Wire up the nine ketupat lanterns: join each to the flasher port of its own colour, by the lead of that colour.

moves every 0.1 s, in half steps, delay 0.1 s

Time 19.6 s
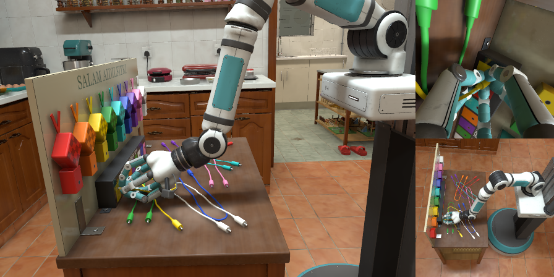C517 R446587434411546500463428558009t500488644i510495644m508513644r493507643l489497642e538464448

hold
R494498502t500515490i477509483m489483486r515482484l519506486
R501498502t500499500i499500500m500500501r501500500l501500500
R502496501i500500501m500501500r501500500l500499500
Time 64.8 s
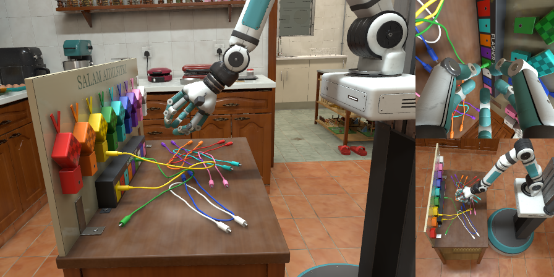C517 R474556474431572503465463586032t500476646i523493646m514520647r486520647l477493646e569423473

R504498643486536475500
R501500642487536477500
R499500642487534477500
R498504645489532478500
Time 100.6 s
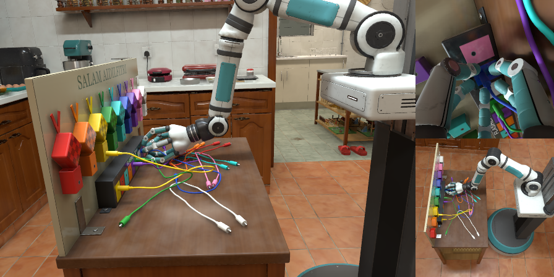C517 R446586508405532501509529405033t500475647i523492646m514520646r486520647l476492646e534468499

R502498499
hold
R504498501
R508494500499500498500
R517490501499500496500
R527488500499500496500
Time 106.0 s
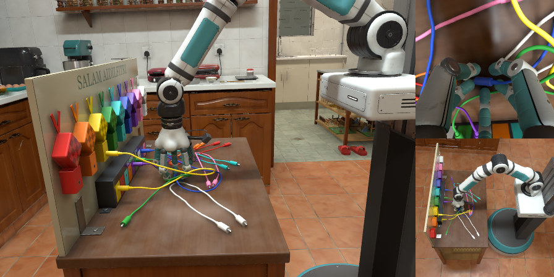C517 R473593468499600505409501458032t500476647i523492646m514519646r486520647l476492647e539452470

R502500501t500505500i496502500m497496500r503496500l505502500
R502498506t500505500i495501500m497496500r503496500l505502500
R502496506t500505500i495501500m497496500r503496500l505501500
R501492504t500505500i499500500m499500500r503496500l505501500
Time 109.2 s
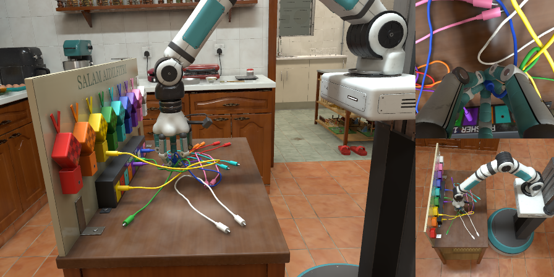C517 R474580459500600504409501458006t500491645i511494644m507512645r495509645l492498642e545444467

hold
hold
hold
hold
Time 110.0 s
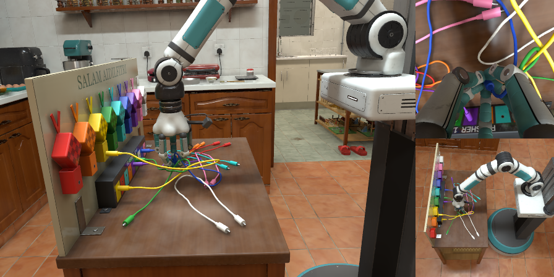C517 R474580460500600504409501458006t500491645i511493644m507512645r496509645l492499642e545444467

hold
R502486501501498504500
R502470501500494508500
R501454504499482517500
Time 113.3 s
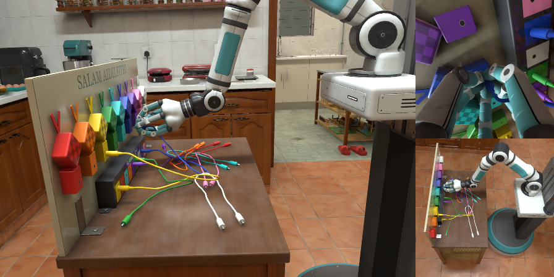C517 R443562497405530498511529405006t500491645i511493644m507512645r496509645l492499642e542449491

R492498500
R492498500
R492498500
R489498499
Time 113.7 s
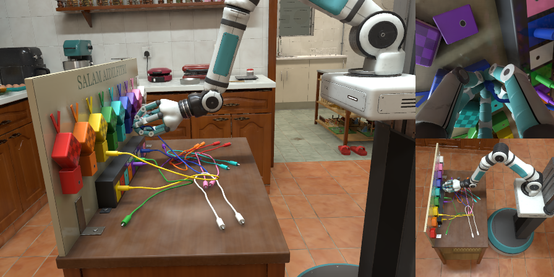C517 R441562498405530498511529405006t500491645i511493644m507512645r496509645l492499642e542450491

hold
R492498500
hold
hold
R498500501t500526480i468513471m480471470r520470468l529508473
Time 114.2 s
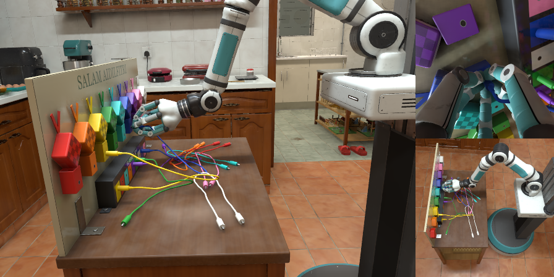C517 R441562498405530498511529405006t500491645i511493644m507512645r496509645l492499642e542450491

R501500502t500511493i486506491m491487491r509487490l513504491
R501498502t500499500i499500500m500499500r501500500l501500500
R501498502501500502500i501500500m500501500r500501500l499500500
R506500500501502510500
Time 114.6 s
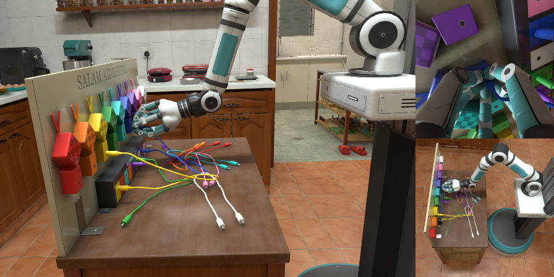C517 R441562498405530498511529405009t500489646i513493645m508513646r495510646l492498643e542450491

R513504500501502516500t500500499i500500499m500500499r500500499l499500499
R516508499500502521500t500498499i501500499m501501499r499501499l498499499
R518506499500502521500t500492499i506499499m504504499r495506499l492497500
R515504500500502513500t500489501i507500501m504504501r493507500l489495503
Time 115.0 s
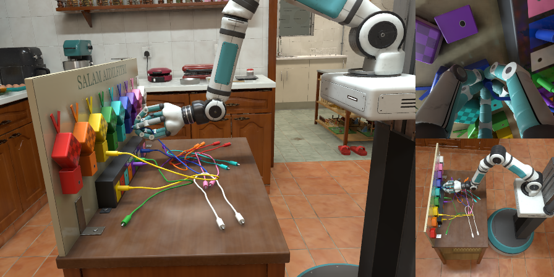C517 R443563497402518500506531405013t500487645i514492645m509514645r494512646l489497643e539455491

R506500500t500491501l489495503
Rt500496501i503501502r496502501l495498503
Rt500500501m501500501r499500501
hold
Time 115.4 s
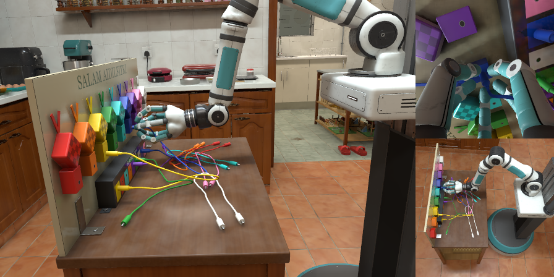C517 R444563497401514500504531405028t500477646i521493646m513518646r487518646l479493646e537457491

hold
R502498499
hold
hold
R500498500
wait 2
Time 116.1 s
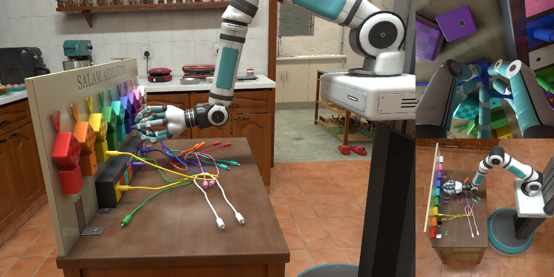C517 R444563497401514500504531405028t500478647i521493647m513518647r487518647l479493646e537457491

R502496501t500504500i497501500m498497500r502497500l503501500
Rt500506500i495502500m497496500r503496500l504501500
Rm497496500r503496500l504501500
R500498500t500506500i495502500m497495500r503495500l504501500
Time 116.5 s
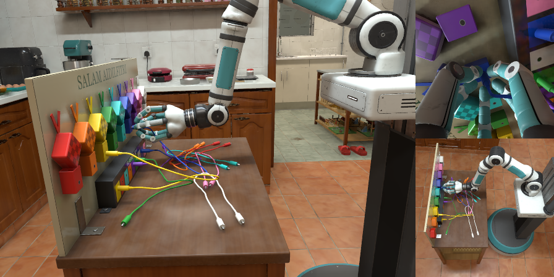C517 R444563497401514500504531405021t500482647i518494647m511515647r489515647l482494646e537457491

Rt500506500i495502500m497495500r503495500l504501500
R500498500t500506500i495502500m496495500r503495500l504501500
Rt500502499i495502499m496495499r504495499l505501500
Rt500500499i499500499m499499499r504495499l505502500
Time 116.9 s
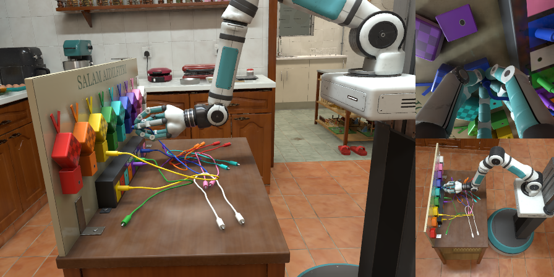C517 R443563497401514500504531405010t500488648i514496647m508511648r492510647l486495647e537457491

R498496501r501499499l505502500
Rl505502500
R501498502t500514492i480507488m487483487r512484487l517506488
Rt500526482i465512472m477469471r521470471l532511471
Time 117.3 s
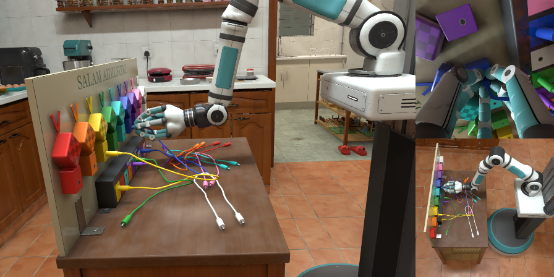C517 R443563497401514500504531405010t500487647i514495647m509511647r493510647l489496648e537457491

Rt500530477i461513463m475465462r524466462l537512462
Ri462513464m476466463
Ri462513463m476466462r524467462
Rt500529477i461513462m476465461r524466461l537513462
R505500503t500532474i458514457m474463456r526464456l539514457
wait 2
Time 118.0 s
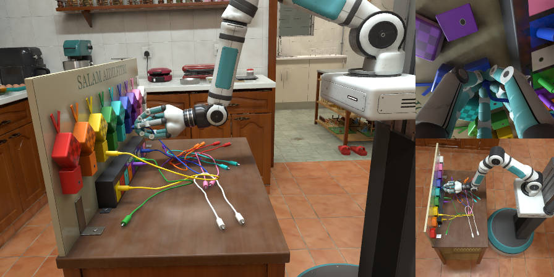C517 R443563497401514500504531405005t500489646i511496646m506510646r494508646l491497646e537457491

R498500501
R490500501
R484498503
R478498503
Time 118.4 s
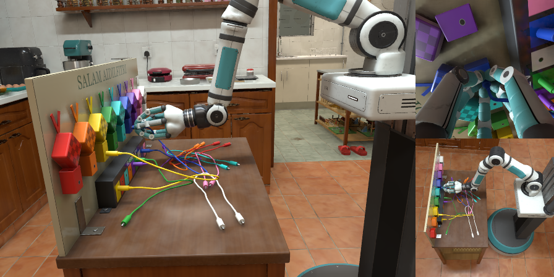C517 R443563497401514500504531405005t500489646i511496646m506510646r494508646l491497646e537458491

R475498501
R477500501
R475500501
hold
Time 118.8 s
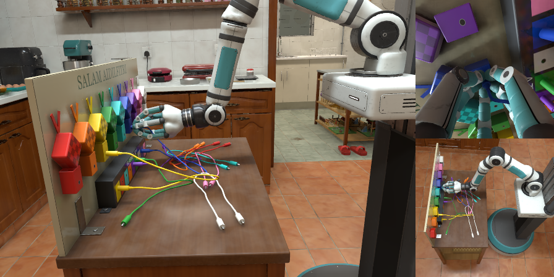C517 R441563497401514500504531405005t500489646i511496646m506510646r494508646l491497646e537458491

hold
R490500501t500518488i475508482m484478481r516478481l524508482
R501500502t500501500i499500500m500499500r500499500l501500500
R507500502t500499500i501500500m500501500r500501500l499500500
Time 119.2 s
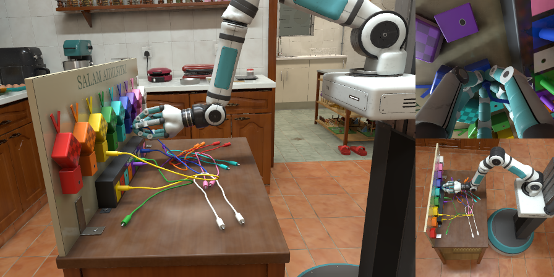C517 R442563497401514500504531405006t500489646i512496646m506510646r494508646l491497646e537458491

R509498501
Rt500500499m500500499r500500499
Rt500500499i500500499l501500499
Rt500496499i504499499m503503499r498503499l497499499
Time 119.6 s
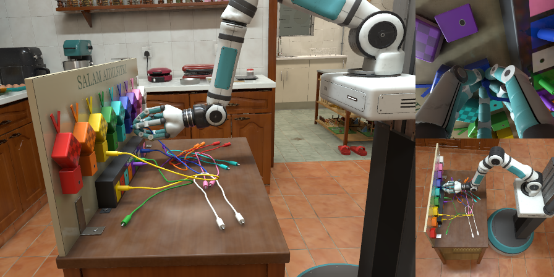C517 R442563497401514500504531405011t500487647i514495647m507512647r492510647l488496647e537457491

Rt500491499i509497499m506507499r495508499l491497499
Rt500489500i511497500m508509499r493511499l487496499
Rt500493501i507498501m505506500r495508500l491497500
Rr497504501l495499501
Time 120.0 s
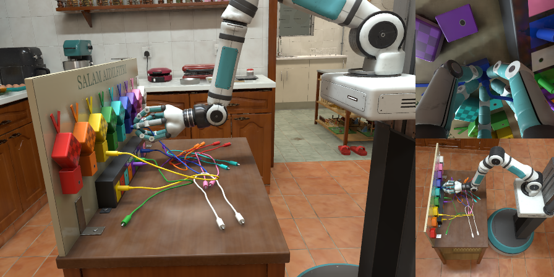C517 R443563497401514500504531405025t500479646i520493645m512517646r488516646l481494646e537457491

R502496499l499500501
Rm500500501
hold
hold
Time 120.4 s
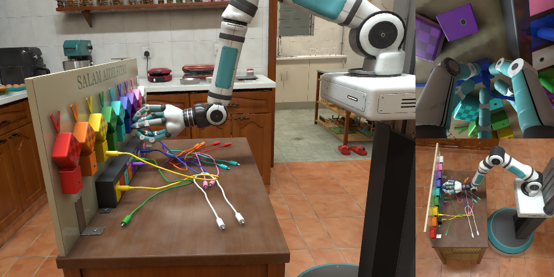C517 R443562497401514500504531405033t500476647i524492646m514520647r485520647l477492646e537457491

R507498502
R513496502
R525492501499502496500
R539488498498502492500
R562480498494504487500
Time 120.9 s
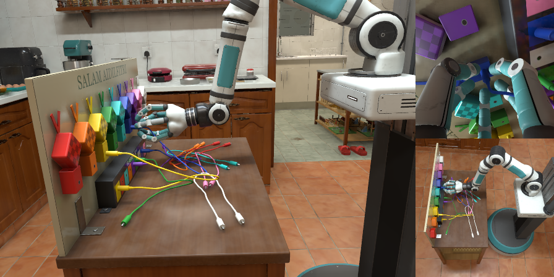C517 R445562497401516501504530405033t500476647i524492646m514520647r485520647l477492646e538455491

R580472494488506481500
R578462481479510471500
R566460461469512461500
R560470429464512457500
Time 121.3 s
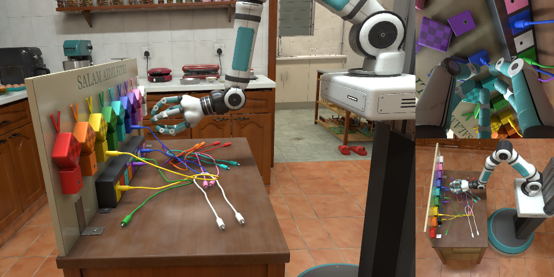C517 R460557495405530503503521402033t500476647i524492646m514520647r485520647l477492646e549440488

R561486400463510453500
R561502385467506454500
R561512383475502458500
R561518383479498458500
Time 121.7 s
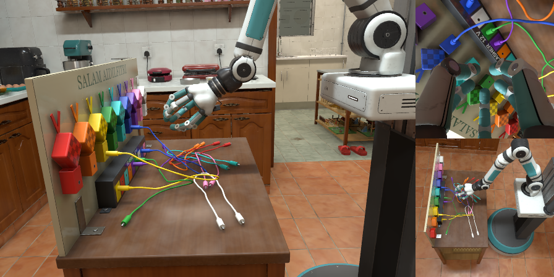C517 R474555476420560498498495400033t500476647i523492646m514520647r485520647l477492646e566425477

R561522383481498460500
R561526383484498461500
R560528381486498462500
R558528382490498461500
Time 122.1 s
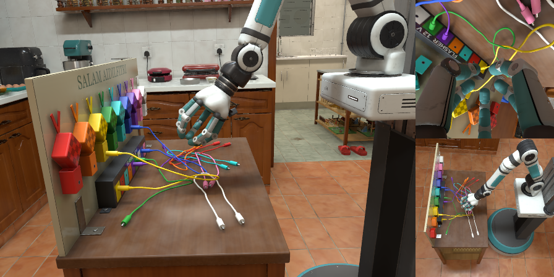C517 R487560450440580488495482402033t500476647i523492646m514520647r485520647l477492646e573421468

R558528382492500461500
R559528379496502459500
R559528378499506456500
R554530388502516451500
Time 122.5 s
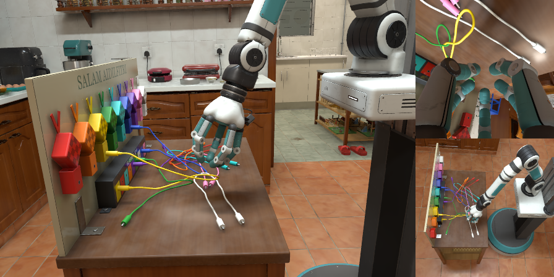C517 R500567425465593484488479403033t500476647i523492646m514520647r485520647l477492646e572423458

R543534407503524449500
R525540444504520459500
R509544476504512474500
R503534495502506487500
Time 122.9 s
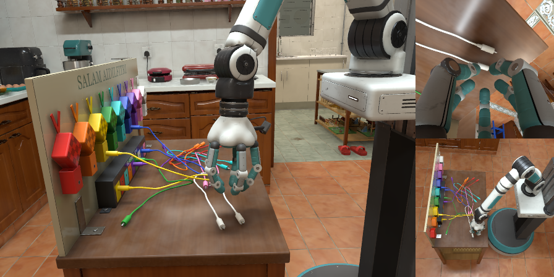C517 R510575406496599490469490405033t500476647i523492646m514520647r485520647l477492646e565432446

R500520500501502496500
hold
hold
hold
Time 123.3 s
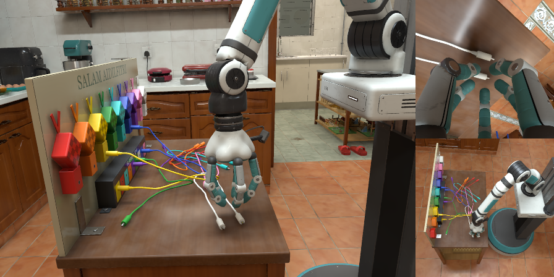C517 R511580405502600492466493406033t500476647i523492646m514520647r485520647l477492646e561436443

R508508506496502499500
R514518512493504498500
R518528518493504498500
R518534518491504499500
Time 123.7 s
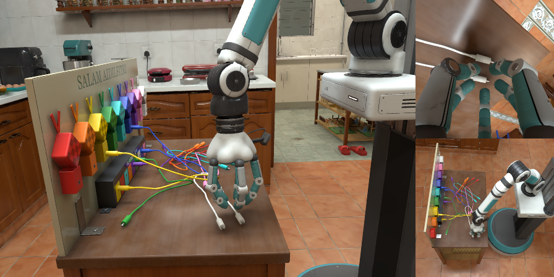C517 R512582406503599489465491407033t500476647i523492646m514520647r485520647l477492646e560437444

R514532512493504498500
R508526506
R505522503
R502516501501500502500
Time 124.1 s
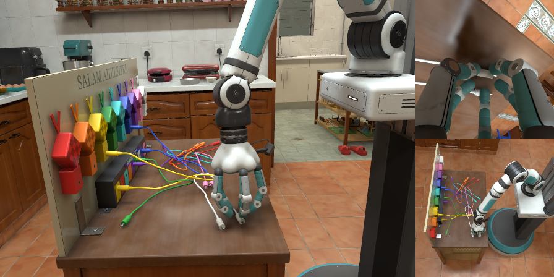C517 R515590408504599485462488408033t500476647i523492646m514520647r485520647l477492646e557440444

R502510501507500502500
R502506499513500502500
R501504498514500504500
R501502498512500505500
